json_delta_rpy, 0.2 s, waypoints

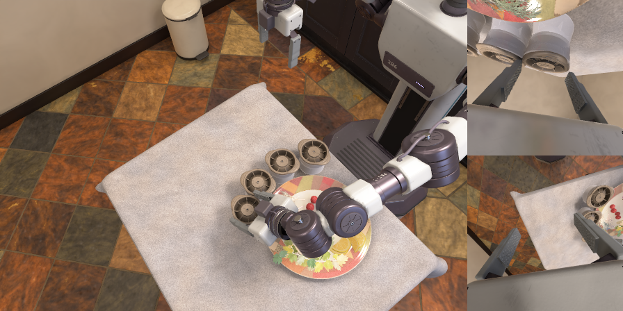R 482 -179 1134, 0 0 -100, 0 100 0, 104. L 764 50 946, 19 -73 -66, 97 25 0, 83. Camera 898 319 1771, -21 -44 -87, -81 58 -9

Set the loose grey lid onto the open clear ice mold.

{"right": {"position": {"x": 5.8, "y": 8.3, "z": -5.0}, "grip": 0.62}, "left": {"position": {"x": -0.5, "y": 3.1, "z": -2.0}, "rotation": {"roll": -0.2, "pitch": 0.0, "yaw": 0.2}, "grip": 0.78}}
